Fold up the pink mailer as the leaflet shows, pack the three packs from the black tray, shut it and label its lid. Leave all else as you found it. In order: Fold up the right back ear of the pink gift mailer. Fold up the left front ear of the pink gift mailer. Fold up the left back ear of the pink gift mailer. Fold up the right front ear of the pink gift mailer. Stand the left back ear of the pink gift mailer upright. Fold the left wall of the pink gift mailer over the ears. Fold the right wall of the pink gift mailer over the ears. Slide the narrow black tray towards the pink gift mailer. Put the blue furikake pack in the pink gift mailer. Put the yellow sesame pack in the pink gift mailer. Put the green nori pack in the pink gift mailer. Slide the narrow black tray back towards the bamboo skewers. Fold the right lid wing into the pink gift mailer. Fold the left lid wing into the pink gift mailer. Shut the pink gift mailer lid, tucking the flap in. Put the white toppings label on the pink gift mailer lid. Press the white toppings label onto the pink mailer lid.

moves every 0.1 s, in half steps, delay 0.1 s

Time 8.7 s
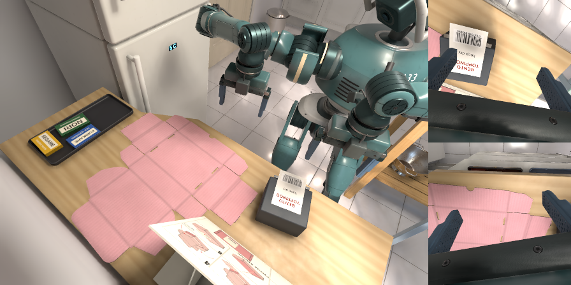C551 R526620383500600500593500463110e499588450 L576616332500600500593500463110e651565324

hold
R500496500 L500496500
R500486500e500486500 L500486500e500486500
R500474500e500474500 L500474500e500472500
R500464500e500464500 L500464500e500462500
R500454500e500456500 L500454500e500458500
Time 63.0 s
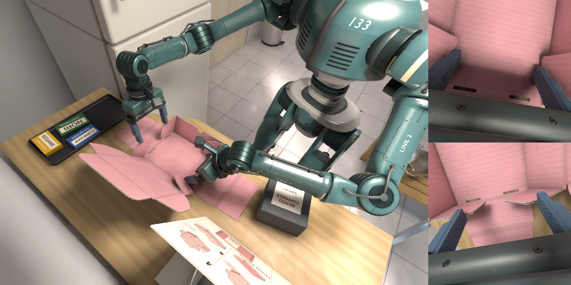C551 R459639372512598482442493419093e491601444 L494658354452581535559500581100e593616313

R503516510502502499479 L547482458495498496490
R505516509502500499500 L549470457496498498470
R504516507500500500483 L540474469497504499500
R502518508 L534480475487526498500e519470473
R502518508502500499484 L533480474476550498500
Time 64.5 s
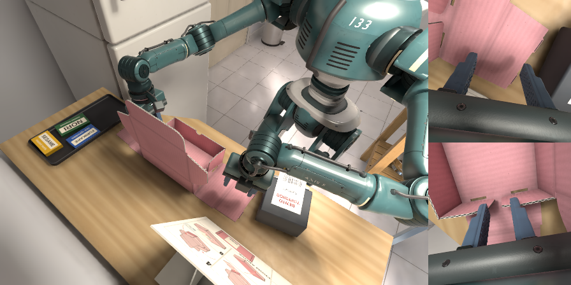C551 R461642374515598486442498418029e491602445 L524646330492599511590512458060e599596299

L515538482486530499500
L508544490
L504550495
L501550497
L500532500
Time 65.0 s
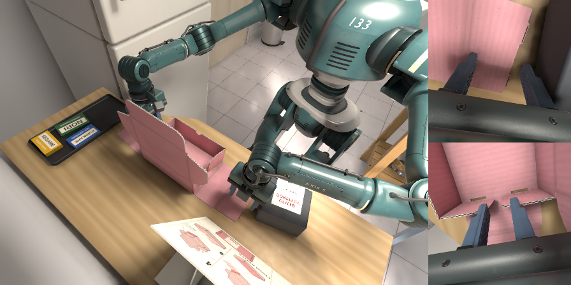C551 R461642374515598486442498418029e491602445 L527657326494600504581507442059e602597298

hold
hold
R500520500498500501497
R500524500495500503494 L500508500
R500526500493500504500 L491508505
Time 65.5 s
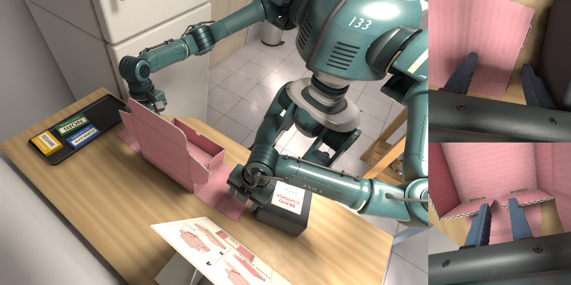C551 R461643374514598485442495419022e491603446 L527659326494600503581507442059e601599299

R497526499494500506500 L483506510
R498526501495500503500 L479506515
R500526500500500500500 L480504514
L484502512
L488500507
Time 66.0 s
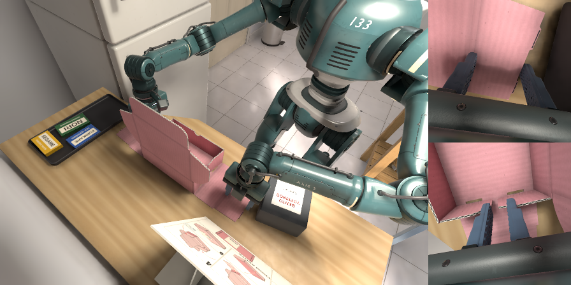C551 R460643374510597479442488419021e492605450 L525659328495600503581506442061e598599300

L488494507
L488486507
L488474507505500504500
L488468507506500506500
L483462507507500508500
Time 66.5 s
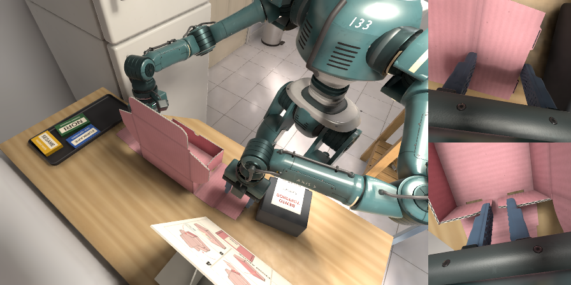C551 R460643374510597479442488419021e492605449 L524656329494600504581507442061e598598300

L481458511505500509500
L474456515504500507500
L471462517505500504500
L467468522
L463476524
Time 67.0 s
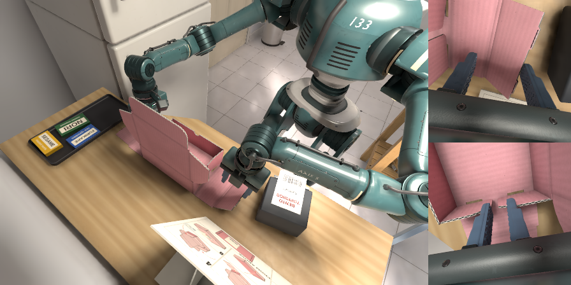C551 R460643374510597479442488419021e492605449 L520645331491599507581511442061e596595300

L460488526e466492513
L458494527502500503500e465494516
L454502529e463496520
L453506530e461502525
R499522503 L453498527
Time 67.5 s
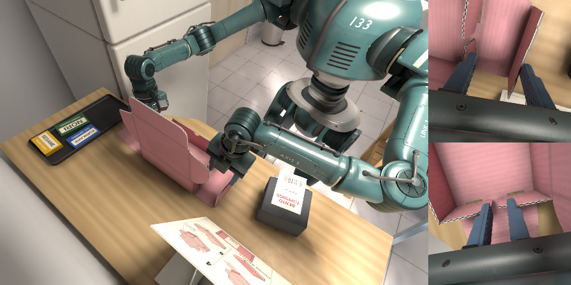C551 R460643374510597479442488419021e492605449 L511641339490599507580512442060e586593304

R499520503 L466486520501498502460
R499516503 L515468498499498498460
R499514503 L570464468497500495460
L595478444496500493460
R501516502 L599504435495500491460
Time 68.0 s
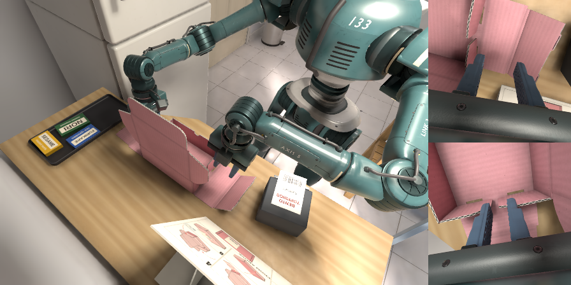C551 R460643374510597479442489419022e492605449 L516635337492600505581510442037e585591304

L585538439495500491500
L567570452495500491500e567512479
L537598472495500491500
L513608490495500491500
L502570499
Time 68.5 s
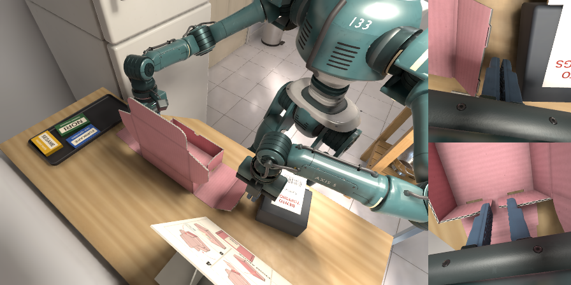C551 R460643374510597480442489419022e492605449 L533652325499600500581501442000e604594296

L500524500
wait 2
L497500499
hold
L497500499
L497498499
hold
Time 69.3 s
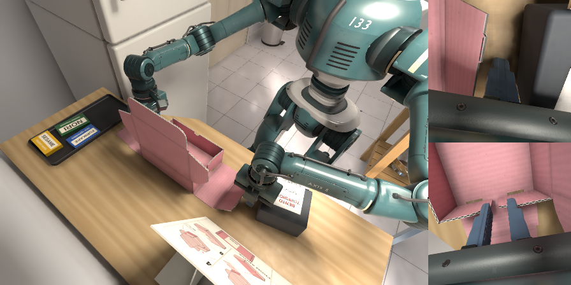C551 R460643374510597480442489419022e492605449 L533658325500600499581499442000e603597298

hold
hold
R501516502500500500500 L484498509500500500513
R501516502498500501500 L471492517498500501525
R500518500498500501500 L461482521493500504500
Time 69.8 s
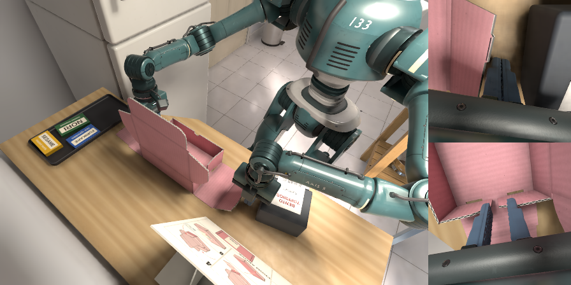C551 R460643374509597479442488419022e492605450 L531657326500600499581499442005e602597298

R501518502498500501500 L458470523489500509529
L460456519484500512500
L465446516482500513524
L463444517482500513500e465472507
L457448521482500513519
